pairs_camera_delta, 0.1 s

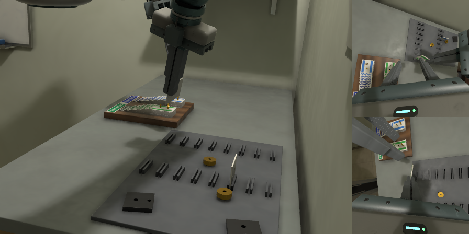R -12 -65 872, -19 80 57, 83 44 -34, 2. L -3 -137 960, 21 98 -3, 2 -4 -100, 63. Base. Camera 338, 6 -95 -30

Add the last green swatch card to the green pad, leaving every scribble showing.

R: position x=+3 y=-15 z=+5 rotation rx=+11.0 ry=+7.8 rz=+9.2 grip=-1 | L: position x=+8 y=-24 z=-38 rotation rx=-8.8 ry=-5.5 rz=-6.7 | base forward=+0 left=+0 turn_left=+0.0
